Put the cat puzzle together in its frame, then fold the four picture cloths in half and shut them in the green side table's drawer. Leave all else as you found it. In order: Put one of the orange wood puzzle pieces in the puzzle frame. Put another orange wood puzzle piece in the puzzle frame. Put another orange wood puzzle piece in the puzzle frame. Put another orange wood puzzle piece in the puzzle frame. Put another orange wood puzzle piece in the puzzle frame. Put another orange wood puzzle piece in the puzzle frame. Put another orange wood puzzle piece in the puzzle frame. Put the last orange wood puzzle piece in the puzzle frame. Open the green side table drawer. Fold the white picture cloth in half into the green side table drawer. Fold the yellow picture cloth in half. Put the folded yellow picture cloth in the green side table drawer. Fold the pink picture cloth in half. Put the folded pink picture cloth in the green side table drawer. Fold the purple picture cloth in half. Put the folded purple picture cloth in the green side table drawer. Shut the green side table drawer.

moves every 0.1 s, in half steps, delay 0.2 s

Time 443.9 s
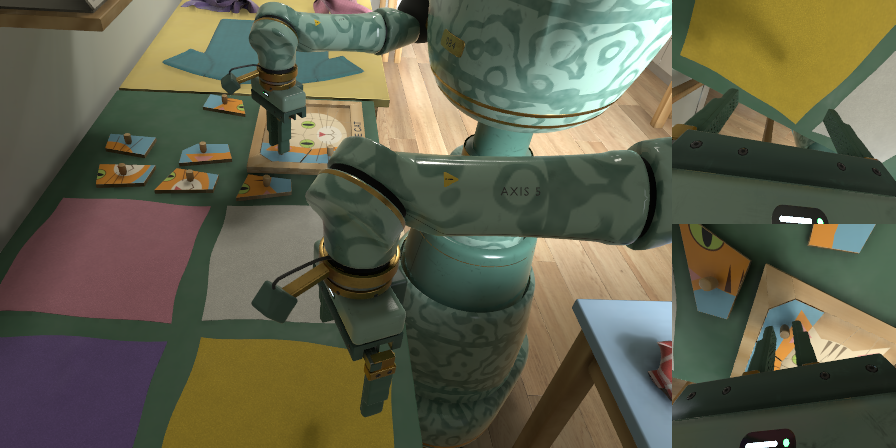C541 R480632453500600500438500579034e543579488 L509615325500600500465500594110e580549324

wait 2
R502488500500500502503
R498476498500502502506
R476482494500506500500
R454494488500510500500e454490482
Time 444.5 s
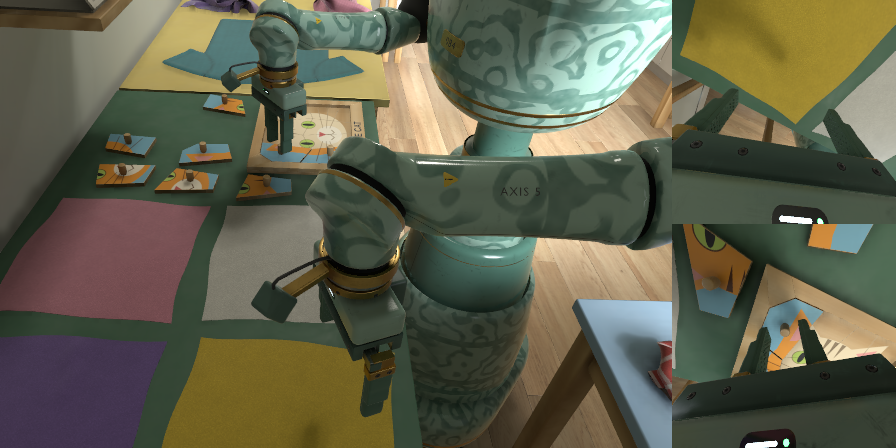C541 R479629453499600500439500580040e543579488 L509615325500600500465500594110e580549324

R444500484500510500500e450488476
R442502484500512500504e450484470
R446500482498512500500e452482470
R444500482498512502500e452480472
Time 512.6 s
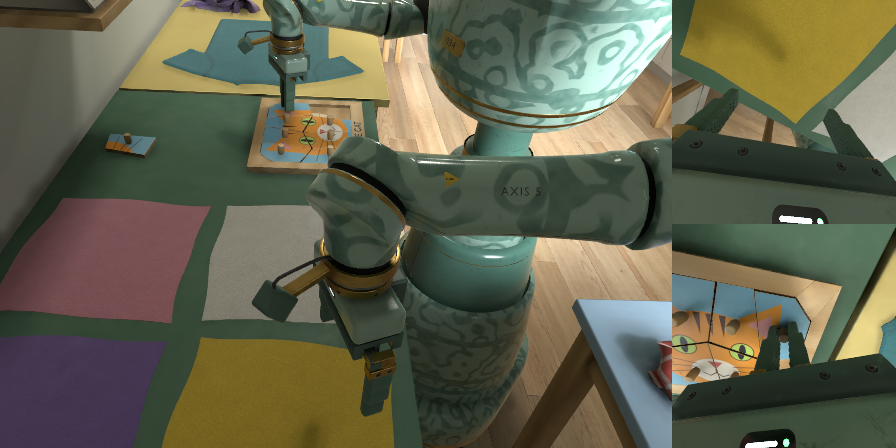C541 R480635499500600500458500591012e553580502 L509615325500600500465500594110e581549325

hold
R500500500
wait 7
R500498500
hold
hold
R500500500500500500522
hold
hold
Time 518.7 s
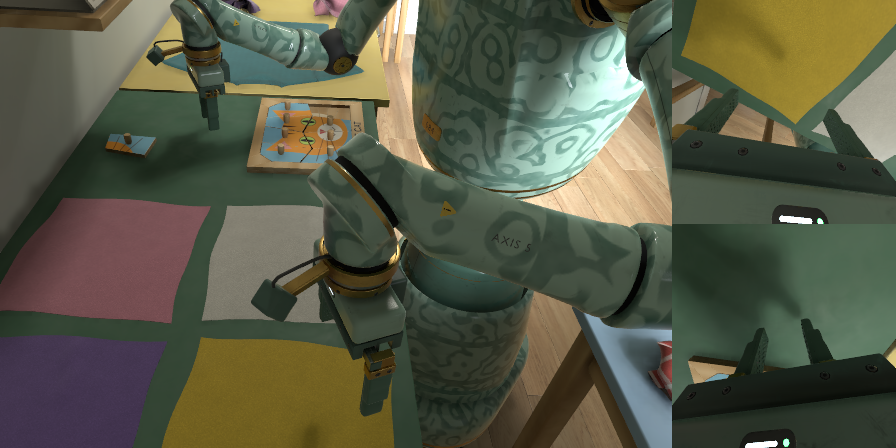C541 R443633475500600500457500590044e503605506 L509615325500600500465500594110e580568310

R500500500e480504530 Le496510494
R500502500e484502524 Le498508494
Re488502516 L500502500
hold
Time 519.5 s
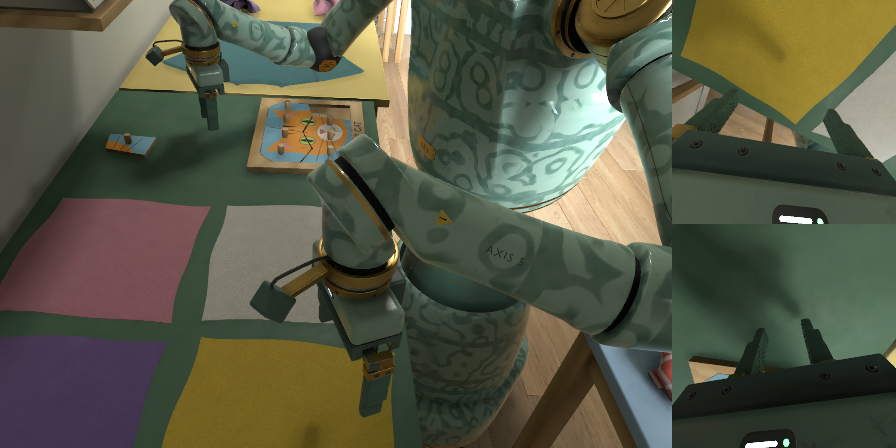C541 R443633475500600500457500590044e498606513 L509615325500600500465500594110e579570308

R478502492
R466502486
R456502482
R454502480
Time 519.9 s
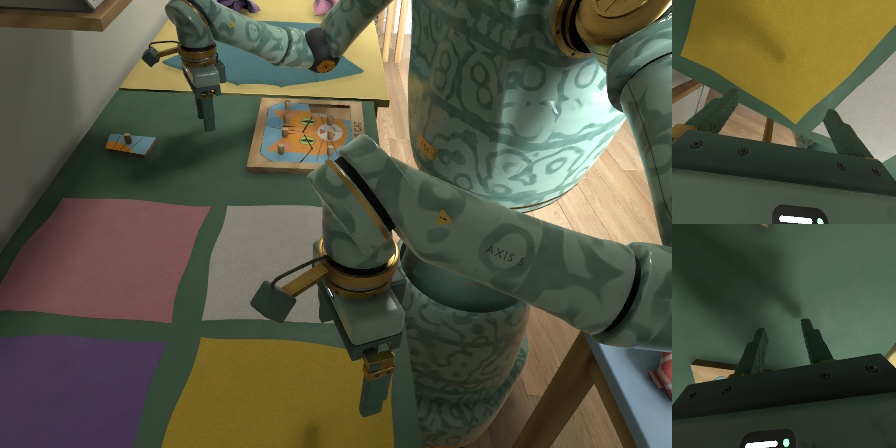C541 R440634474501600500457500590044e495606509 L509615325500600500465500594110e579570308

R452502480e474486456
R452502480
R454502480
R452500480
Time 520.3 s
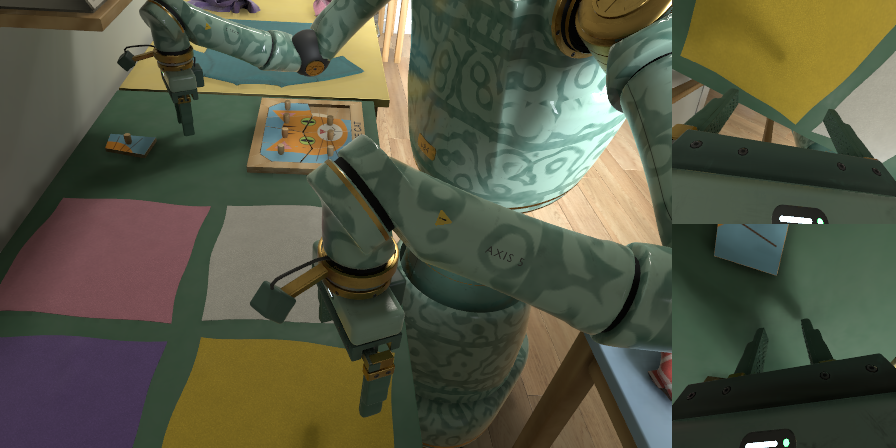C541 R428635469501600500457501590044e489603498 L509615325500600500465500594110e579570308

R452500480
R452502480
R454504478
R454506478
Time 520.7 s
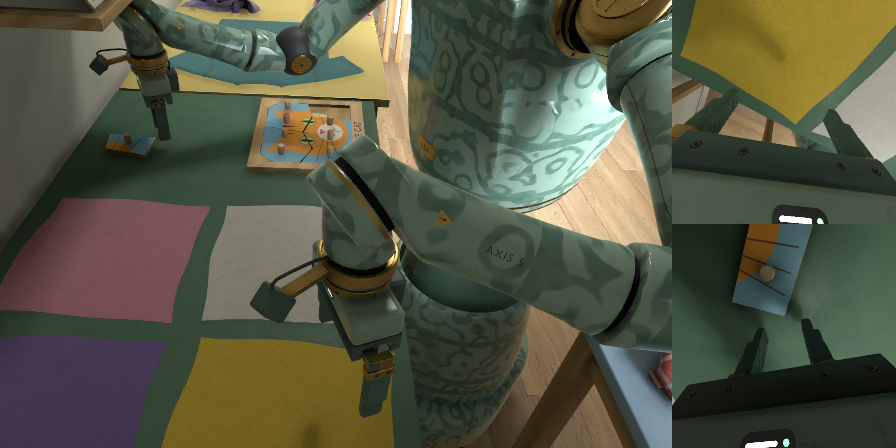C541 R417635465501600500457501590044e483597487 L509615325500600500465500594110e579570308

R456506478500500502503
R462506482
R474506488500500502495
R488504494
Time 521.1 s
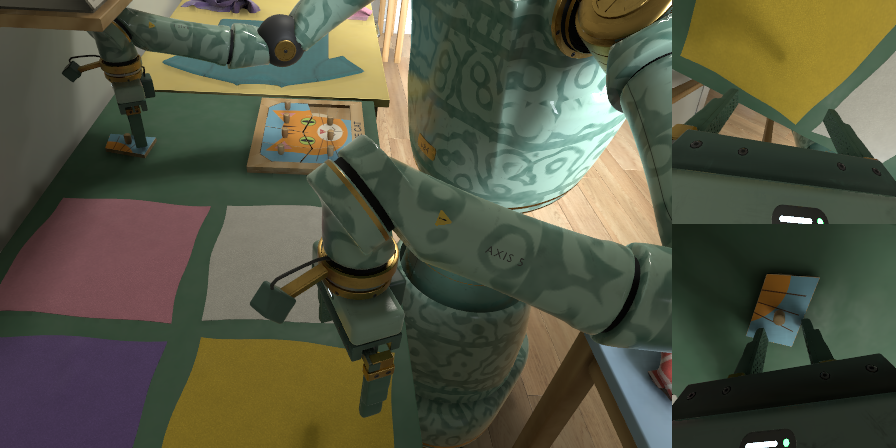C541 R408636460501600500457501590047e477587478 L509615325500600500465500594110e579570308

hold
R500500500500500502505
hold
R500500500
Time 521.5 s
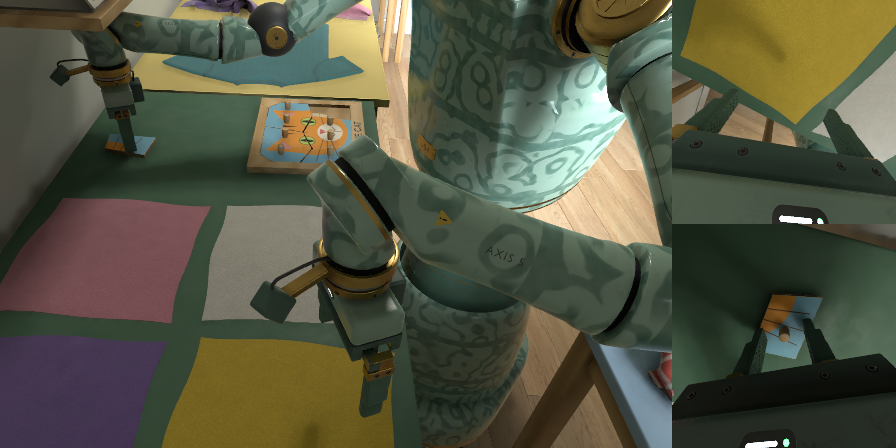C541 R406637459500600500457500590042e476585477 L509615325500600500465500594110e579570308

hold
hold
R500500502500500500492
R498500502
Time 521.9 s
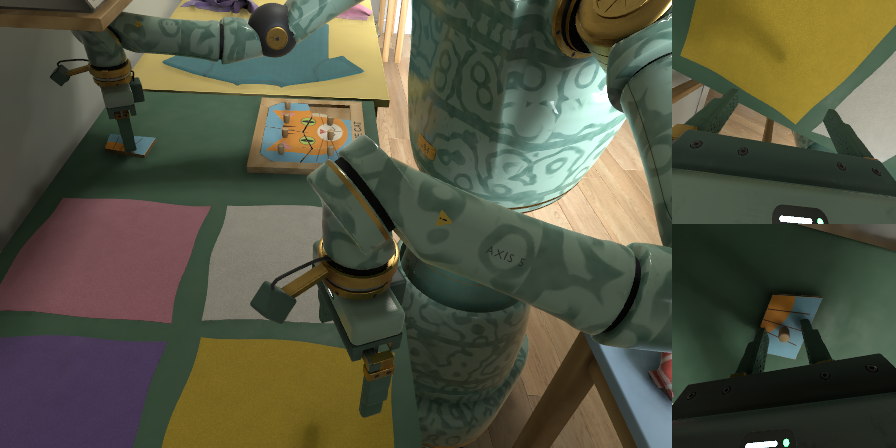C541 R406637459500600500457500590042e476585477 L509615325500600500465500594110e579570308

R498500502500500500492
hold
R502500500500500500492
hold
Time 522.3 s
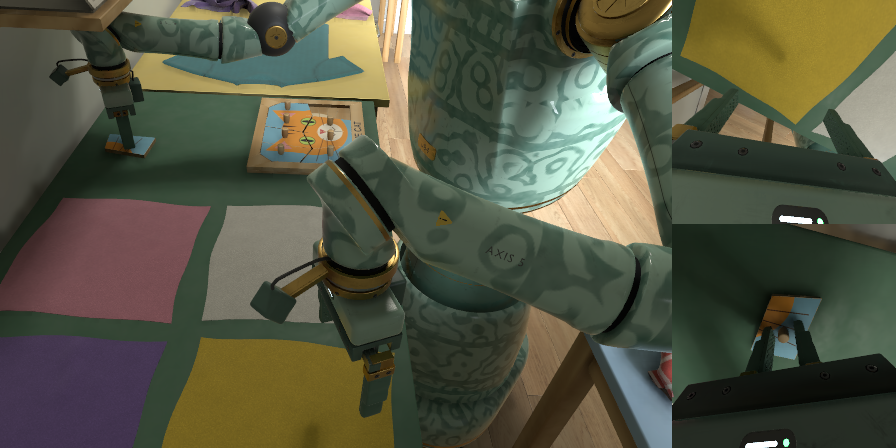C541 R405637459500600500457500590026e475584477 L509616325500600500465500594110e579570308

R502500500500500500492
hold
R500500502500500500495
hold
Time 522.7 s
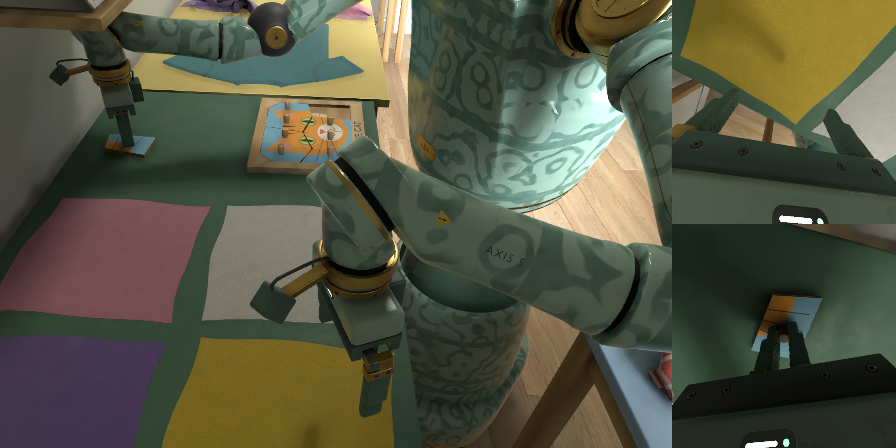C541 R406637459500600500457500590012e476584477 L509616325500600500465500594110e579570308

R500500502500500500495
hold
hold
R500500500
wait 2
R506488500
R512478502e508518516
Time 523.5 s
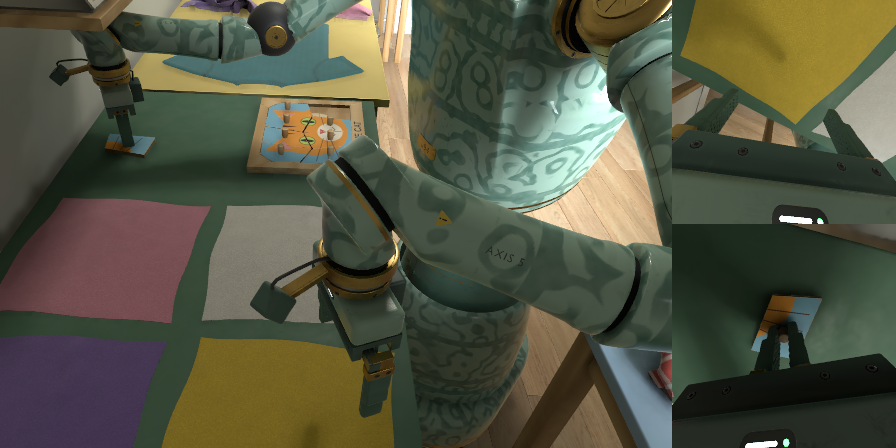C541 R406637459500600500457500590012e475584477 L509616325500600500465500594110e579570308

R528482512
R542490522
R550494526
R552498528
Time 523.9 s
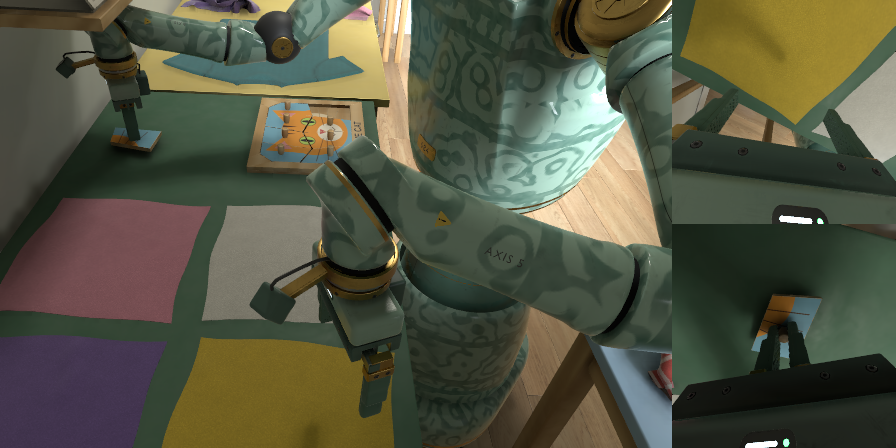C541 R413634462499600500457500590012e480592482 L509616325500600500465500594110e579570308

R552500528
R552498526e528530558
R552498526e526524562
R554498528
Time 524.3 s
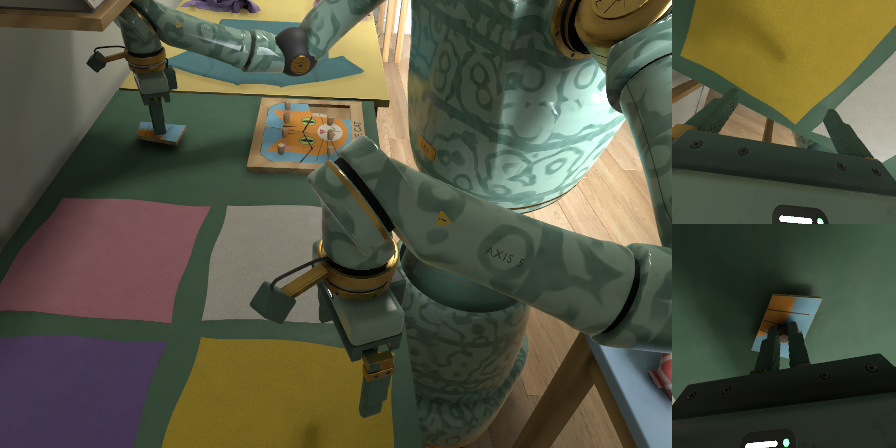C541 R424633468499600500457500590012e486601493 L509616325500600500465500594110e579570308

R554496528
R552496526
R552496526500502500500
R550498526
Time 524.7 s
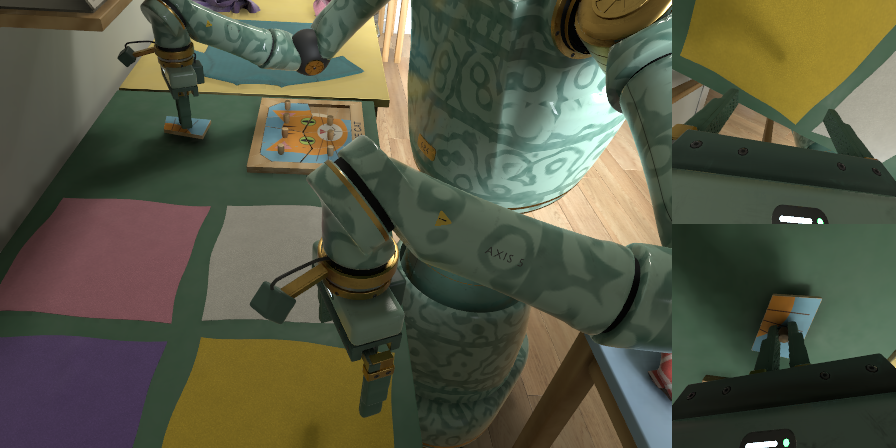C541 R434633473500600500456500590012e493605506 L509616325500600500465500594110e579570308

R540498522
R530498516
R516498508
hold
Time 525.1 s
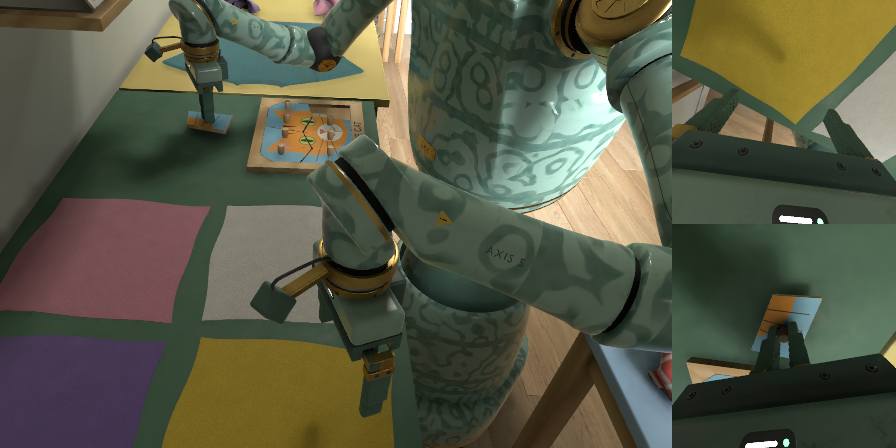C541 R443633478499600500457500590012e498606515 L509615325500600500465500594110e579570308

hold
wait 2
R500500502
hold
Re506492494 Le502494504
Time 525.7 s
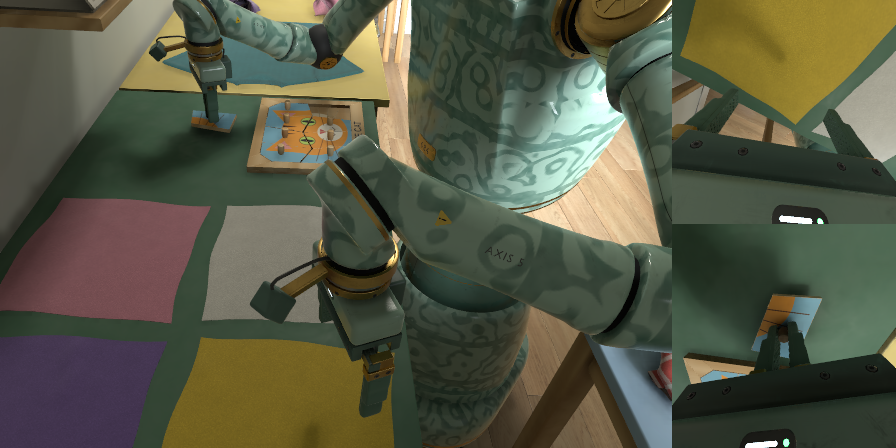C541 R444633478500600500457500590012e498606516 L509616325500600500465500594110e579570308

R502500500e512490488 Le504492506
Re516490482 Le504492508
R502502500e518490478 L502504500e504492510
Re520486474 Le504488510
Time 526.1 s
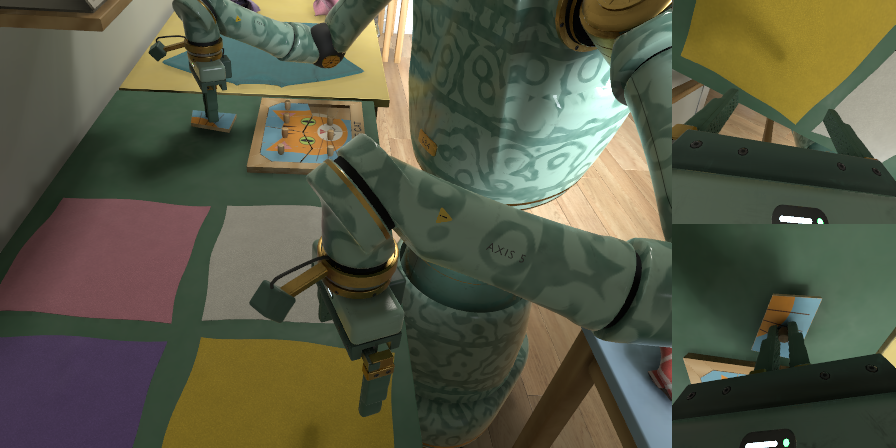C541 R444633478500600500457500590012e501605514 L509615325500600500465500594110e579569309

R502502500e522482470 Le504486512
Re524478468 Le504486514
Re524474466 L502500502e506484516
Re524472466 Le504482516
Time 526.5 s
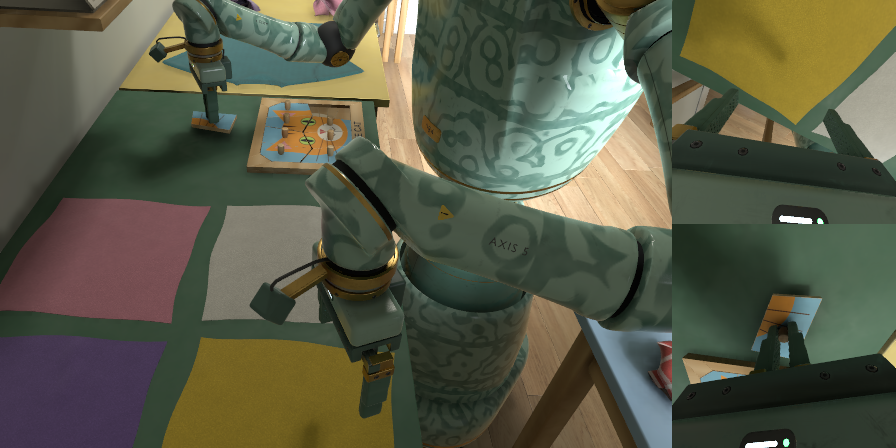C541 R444633478500600499457501590012e505601508 L509616325500600500465500594110e580566312

R502500502502500500500e522468468 Le504480516
Re520466470 Le504480516
Re518466472 Le504482516
Re516464474 Le504482516
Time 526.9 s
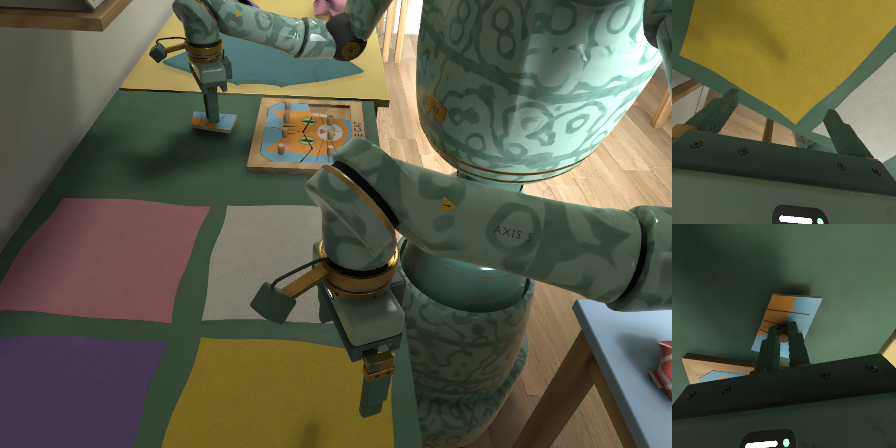C541 R444633478501600500457500590012e510593501 L509616325500600500465500594110e581562316

Re514462476 Le502480516
Re512460478 L502498500e502478516
Re510460482 Le502478516
Re508460484 Le502478516
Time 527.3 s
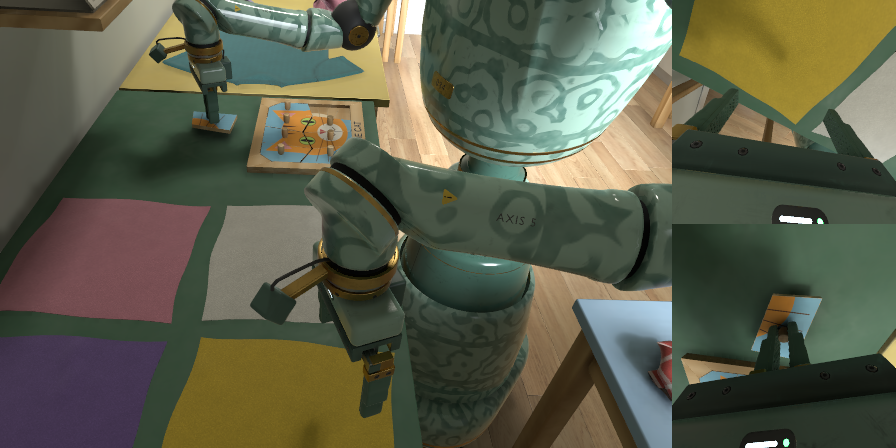C541 R444633478500600500457500590012e513585496 L509616325500600500465500594110e581557320

Re506458484 L500498500e500478518
Re504462488 Le500480516
R502496500e502468492 L500496502e500482512
Re502476492 Le500486508
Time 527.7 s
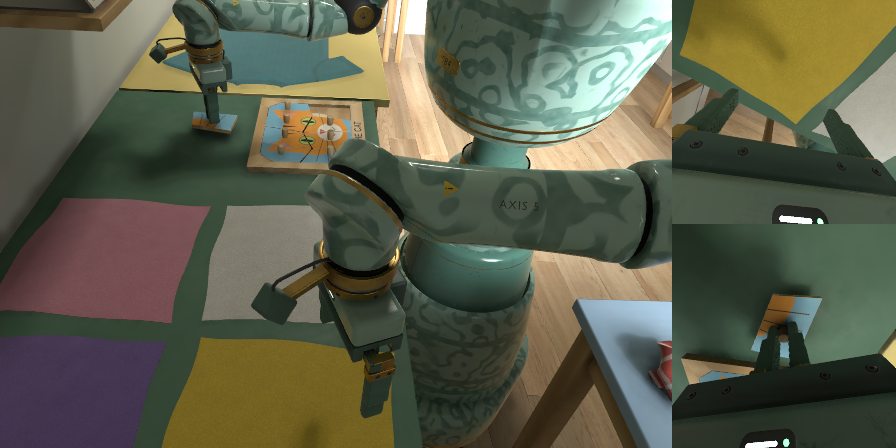C541 R444633478500600500457500590012e514576492 L509616325500600500465500594110e581552323

Re500480494 Le500490506
hold
R500496500e500490498 Le500494502
hold
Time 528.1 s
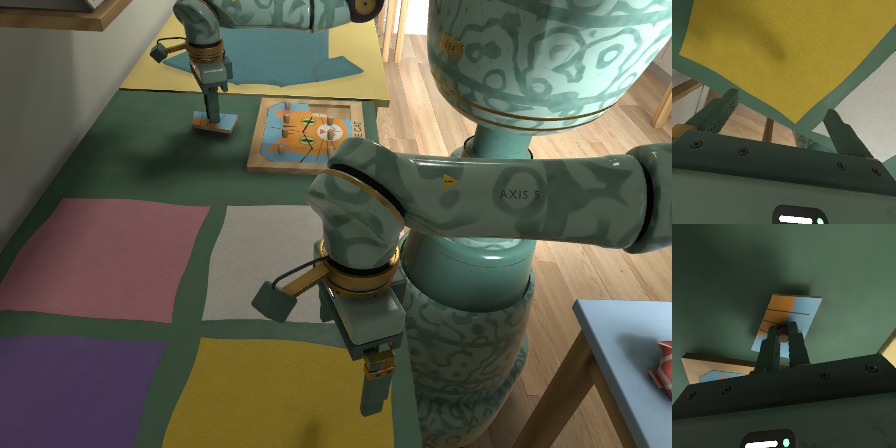C541 R444633478500600500457500590012e515572491 L509616325500600500465500594110e581550325

hold
hold
hold
R510492506
R522484512
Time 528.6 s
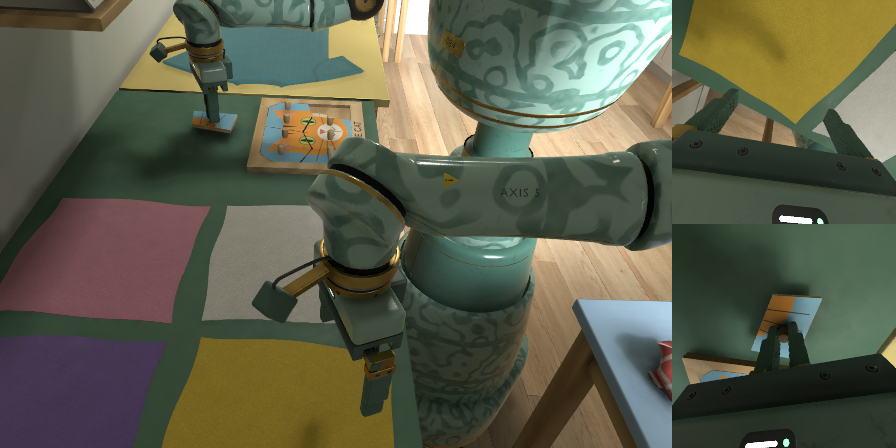C541 R444632478500600500457500590012e515571491 L509616325500600500465500594110e581550325

R534478520498498500500
R544474524
R550480528500492498500
R552488532500488498500e544514546
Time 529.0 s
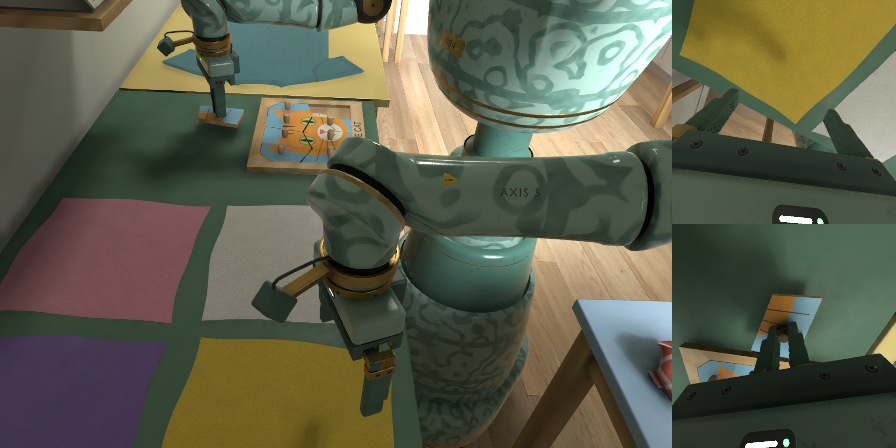C541 R449629481499600500457500590012e522574496 L509616325500600500465500594110e581550325

R554492530500488498500e546512546
R556496526500492498500e548510538
R556498524e552510530
R558500524e554508526
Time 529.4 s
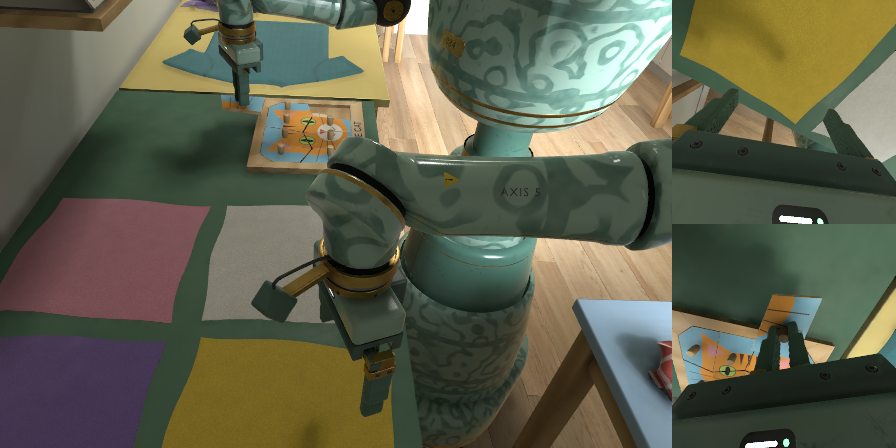C541 R461626488500600500450500586012e533577505 L509615325500600500465500594110e581549325

R558500522e554504524
R558500522e556502522
R558500522e556500520
R558500522e556498518
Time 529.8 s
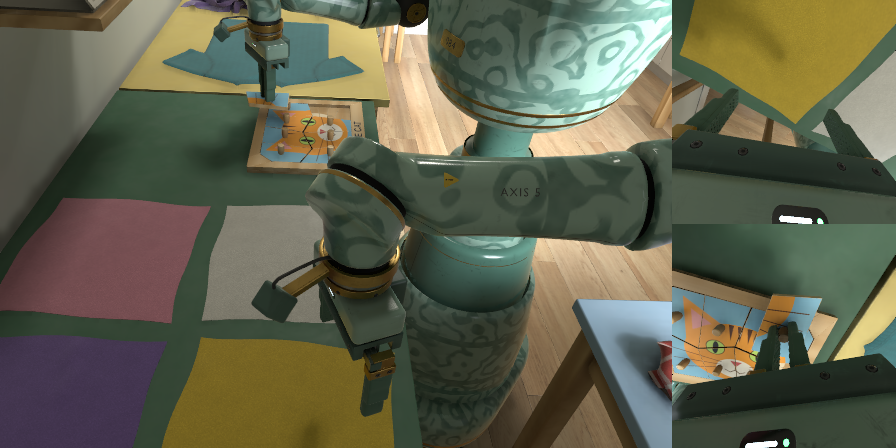C541 R476626493500600499449501586012e545579510 L509615325500600500465500594110e581549325

R558500522e558496516
R558502520e558494512
R558506514e560492504
R560512506e562492494
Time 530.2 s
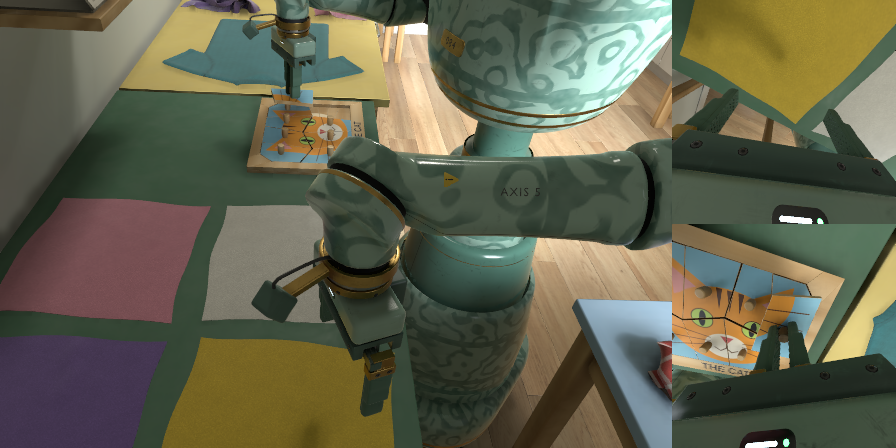C541 R488626498500600499449501586012e559578514 L509615325500600500465500594110e581550325

R558516502e562490488
R554518502e558488486
R540520502
R522522502
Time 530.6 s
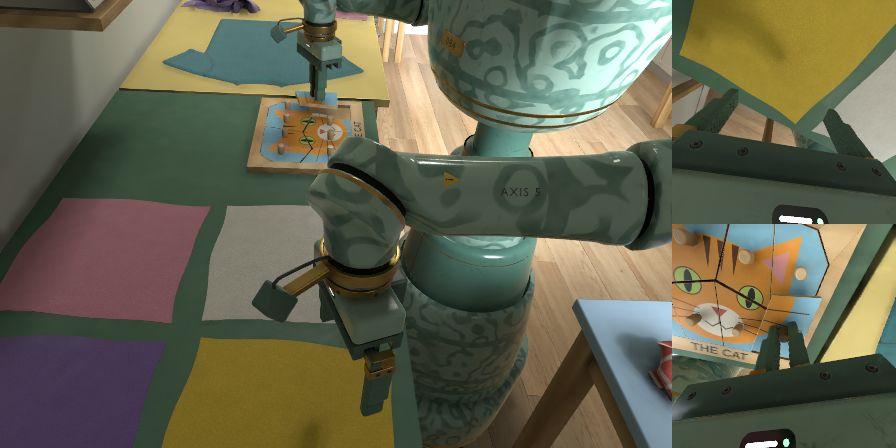C541 R500629499500600499450501586012e572575511 L509615325500600500465500594110e581549325

R510514502
R502504500
hold
hold
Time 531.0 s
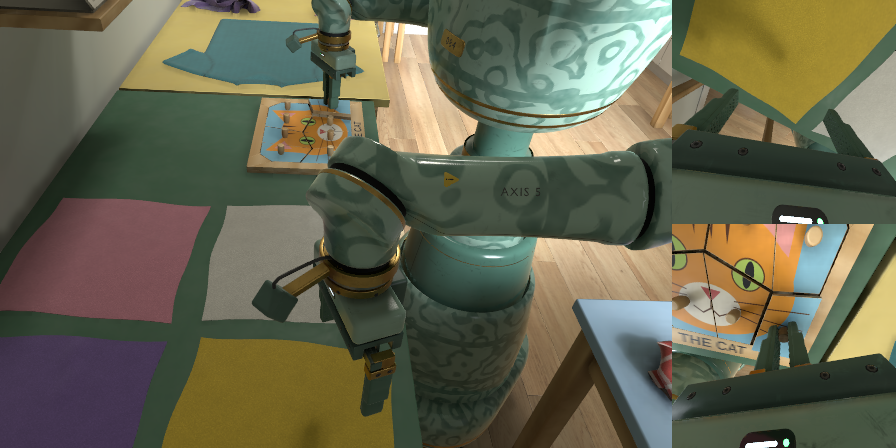C541 R504633499501600499450501586012e575575509 L509615325500600500465500594110e581549325

R500500498
hold
R502502498
hold
hold
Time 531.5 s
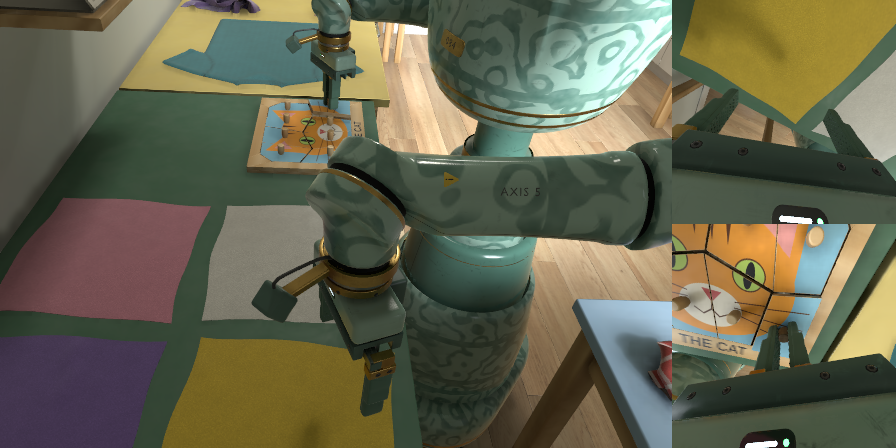C541 R504633499501600499450501586012e575575509 L509615325500600500465500594110e581549325

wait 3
R500500500
R500502500
R500504500
R500504500
R500504500
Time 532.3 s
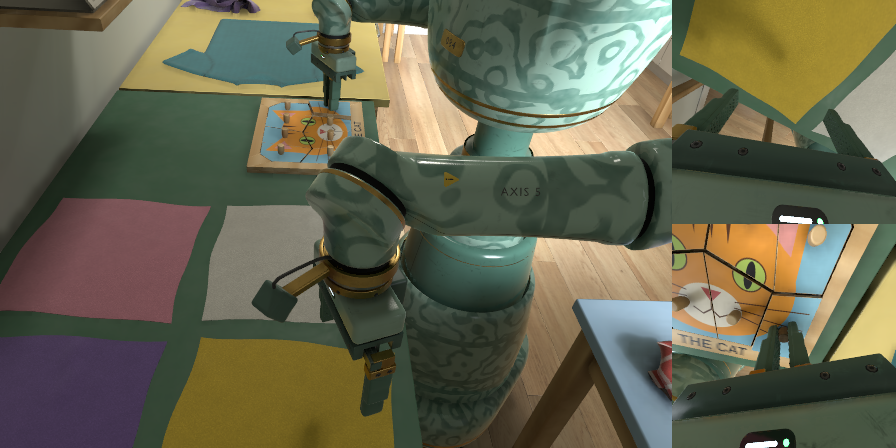C541 R504634499501600499450501586012e575575508 L509615325500600500465500594110e581549325

R500504500
R500504500
hold
R500502500
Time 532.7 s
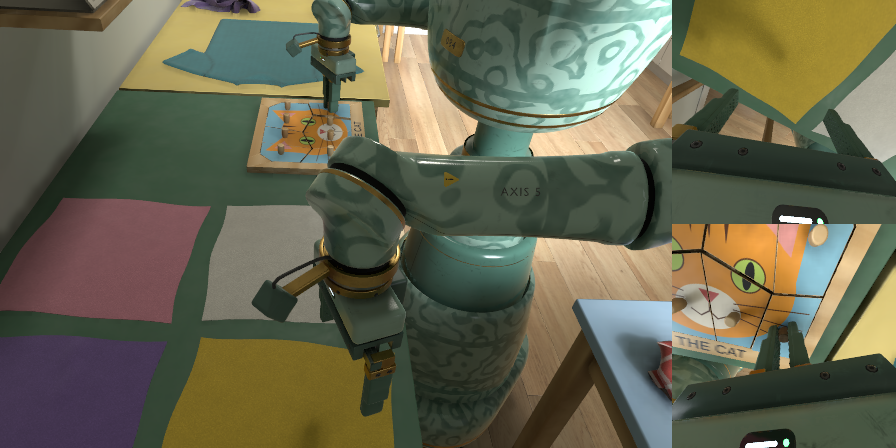C541 R504635499501600499450501586012e575575508 L509615325500600500465500594110e581549325

hold
R502502500
hold
R500502502
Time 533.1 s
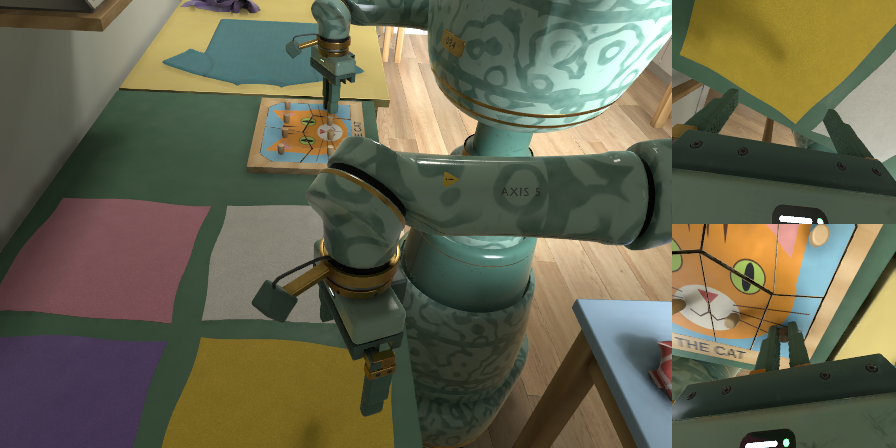C541 R504635499501600499450501586012e575575507 L509615325500600500465500594110e581549325

hold
R500502500
hold
R500500500
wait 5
R502500500500500500522
hold
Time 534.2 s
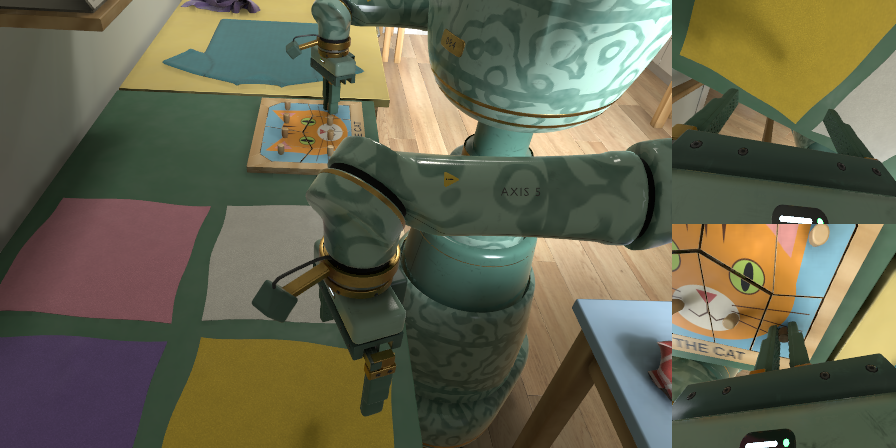C541 R504635499500600499450501586012e575575507 L509615325500600500465500594110e581549325

hold
hold
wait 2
R500486500
R500470500
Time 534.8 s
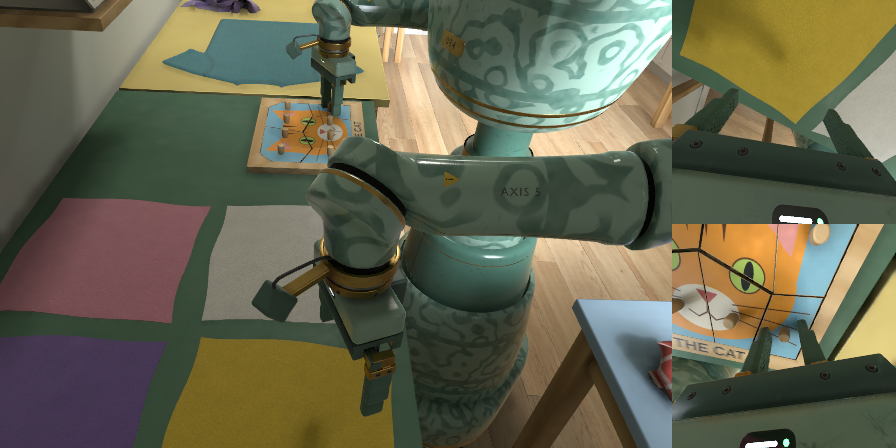C541 R504635499500600499450501586034e575575507 L509615325500600500465500594110e581549325

R500454500
R500446500
R500452500e492496534
R500466500e490498530
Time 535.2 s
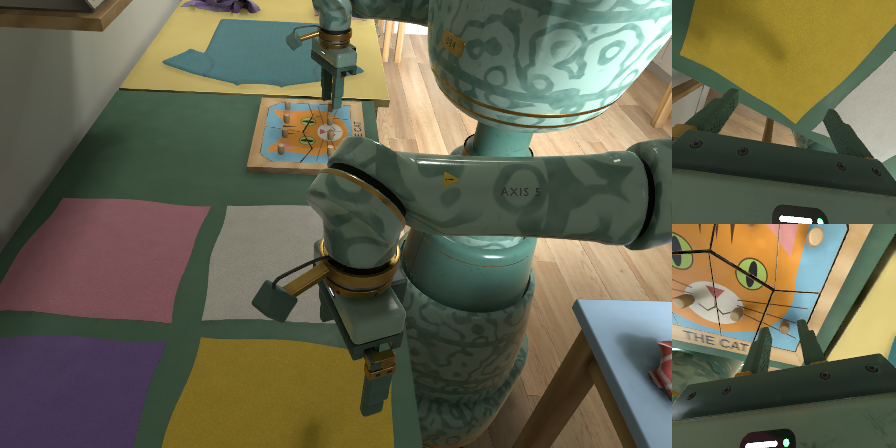C541 R504626499500600499450501586034e575575511 L509615325500600500465500594110e581549325

R500482500
R500494500
hold
hold
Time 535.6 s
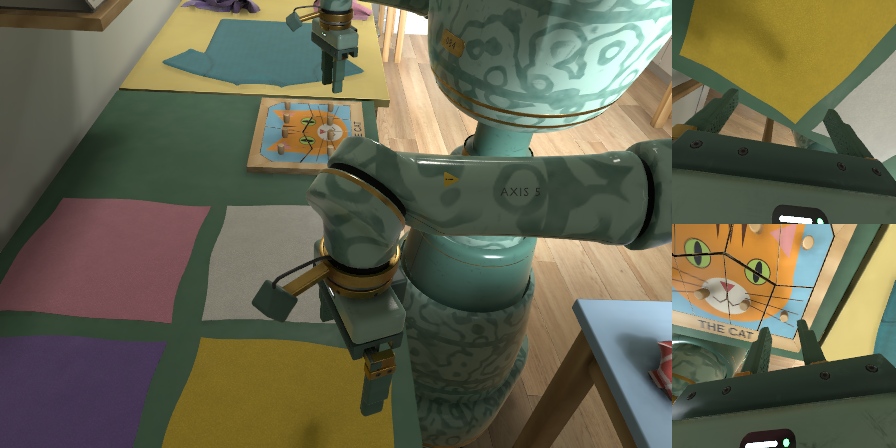C541 R504621499500600499450501586034e574574515 L509615325500600500465500594110e581550325

B497501497
B487503489
B473505478
B461508467
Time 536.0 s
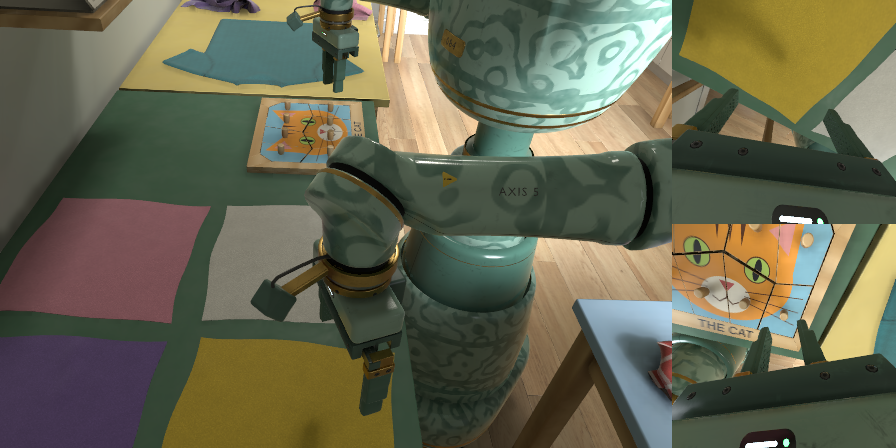C541 R509622501501600499452501588034e577574516 L509616327500600500467500595110e581550325

B452511459
B446513454
B444514452
B445513453
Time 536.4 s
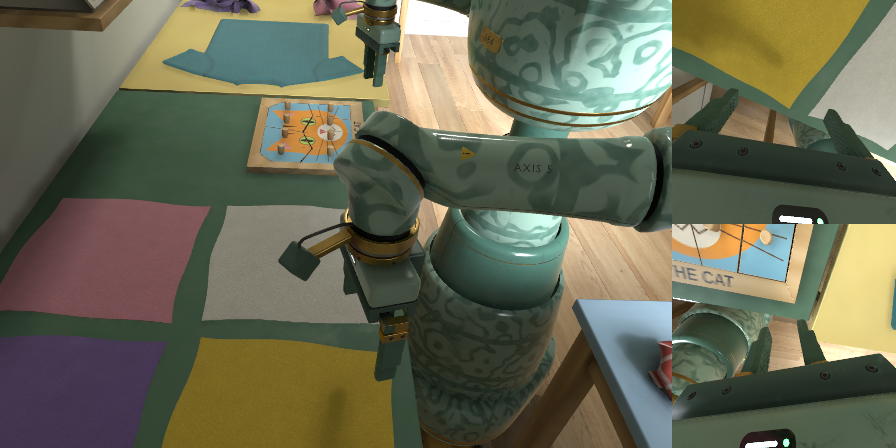C541 R540622513501600499463501593034e606574518 L517615340500600500480500598110e587550329

B450512458
B460509466
R496500499 B470506475
B485503488
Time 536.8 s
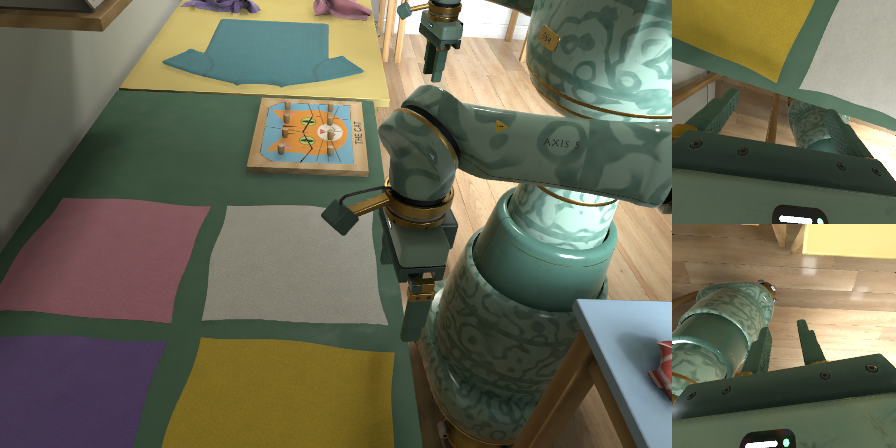C541 R569621519500600499475501597034e638574516 L526615351499600500492500600110e594550331

hold
hold
hold
hold
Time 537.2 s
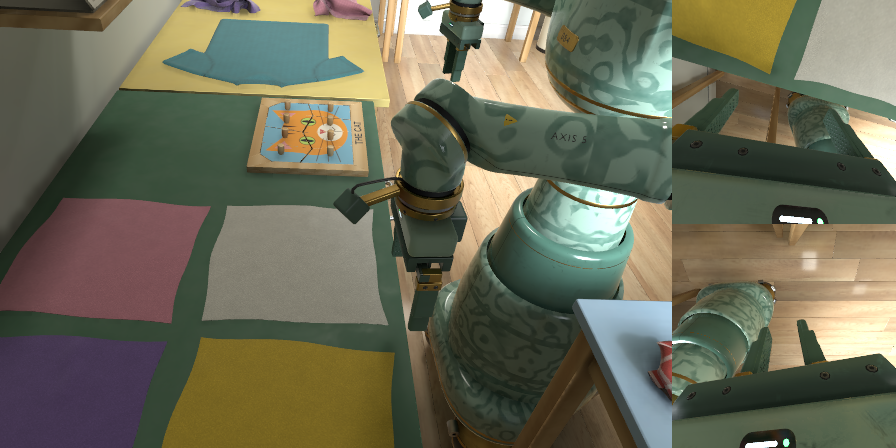C541 R571621520500600499476501597034e643574516 L527616352500600500493500600110e596550331

hold
hold
hold
E511500
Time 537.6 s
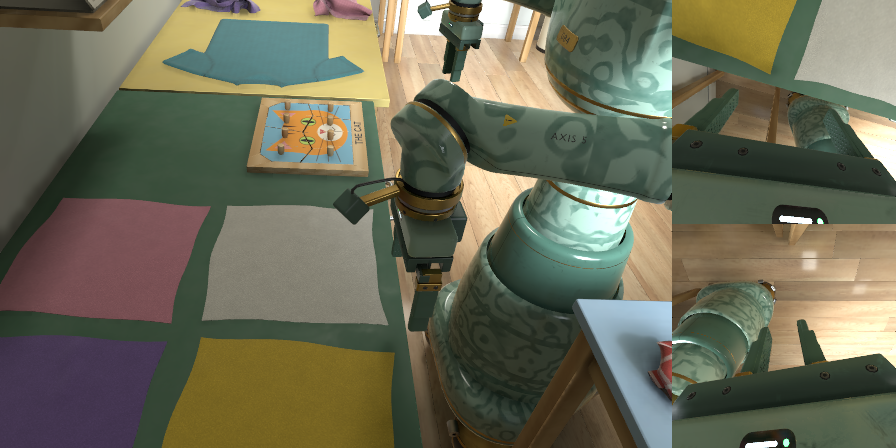C541 R572621520500600499476501597034e643574516 L527615352500600500493500600110e596550331

E536500
E567500
E590500
E595500
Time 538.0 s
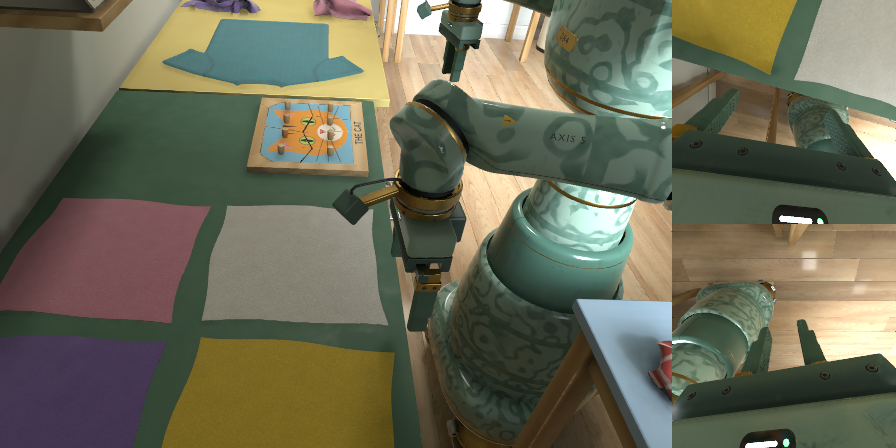C541 R571621520500600499476501597034e643574516 L527615352500600500493500600110e596550331

E577500
hold
hold
hold
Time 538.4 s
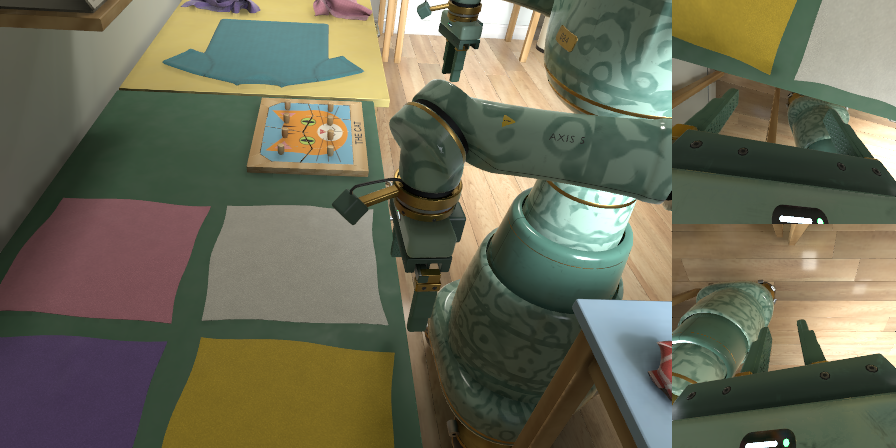C541 R571621520500600499476501597034e643574516 L527615352500600500493500600110e596550331

hold
hold
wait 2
R494500489500492502500
R490502473502484502500
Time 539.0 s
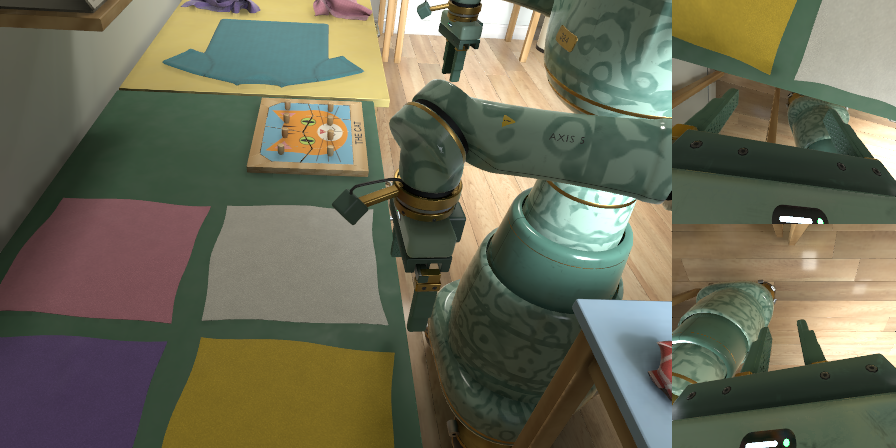C541 R571621519500600499475501597034e643574516 L527615352500600500493500600110e596550331

R482504459503476503500
R477506448503470505500
R476506443503468507500e484506497
R476504441501466506500e484506499
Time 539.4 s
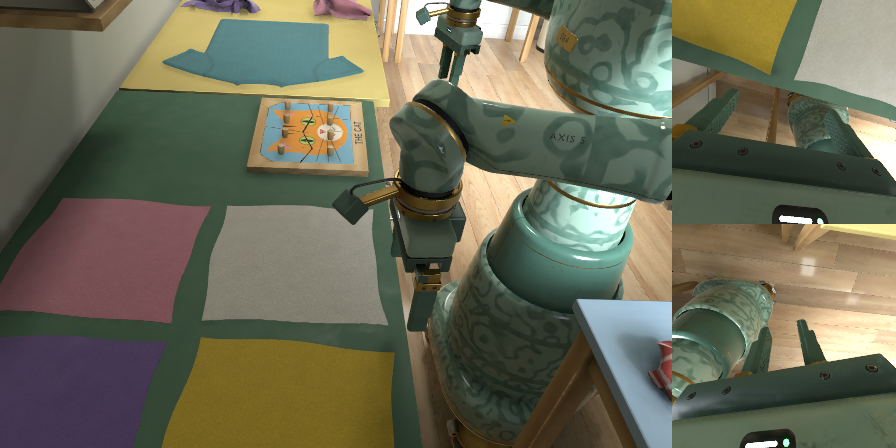C541 R568622511498600501459498591034e641575514 L527615352500600500493500600110e596550331

R475504445501466504500e481506494
R476506443503466505503e477506491
R476506443503468507500e477506491
R478506444501468506500e477508491
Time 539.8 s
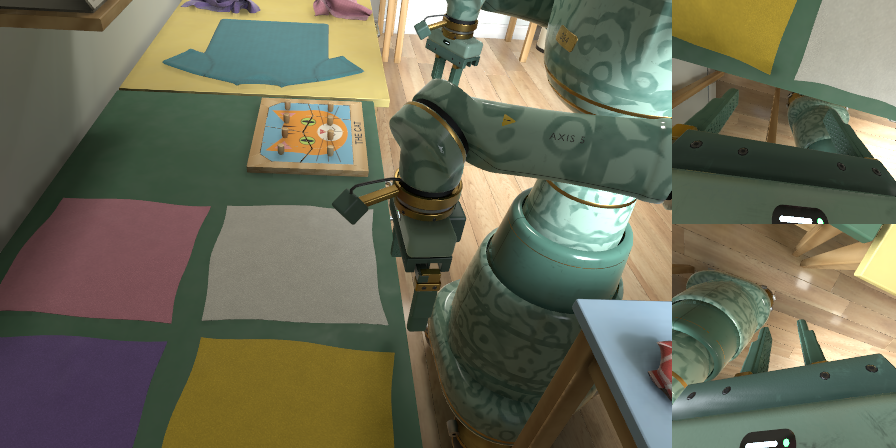C541 R562624498493600502437495577034e636577513 L527615352500600500493500600110e596549331

R476504443501466504500e474508490
R476504441503466505503e472506488
R476506443503468507503e474504486
R476506443501468506495e472506486
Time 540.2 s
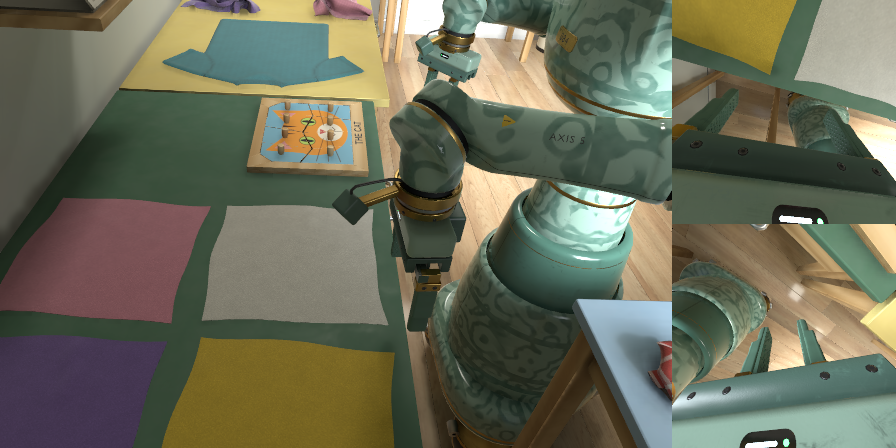C541 R557625485489599502420490559037e630578511 L527615352500600500493500600110e596550331

R476504441501466504500e470506485
R478506442501466504500e469504483
R475518445503470505500e472502479
R474528449503472505500
